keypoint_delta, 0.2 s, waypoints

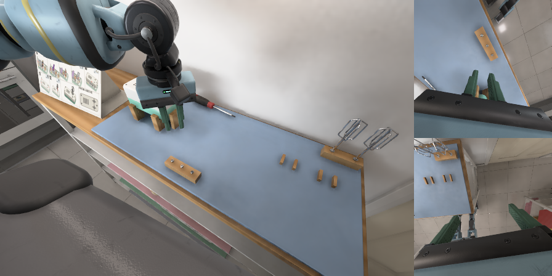R 445 128 47, -1 100 0, 91 0 -42, 110. L -82 275 295, -1 100 0, -97 -1 -25, 23. Base. Head 25 48. Camera 425, 0 74 67, 100 0 0

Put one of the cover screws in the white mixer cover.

R500500500 L526529457502499505504499490 B500500500 E499500
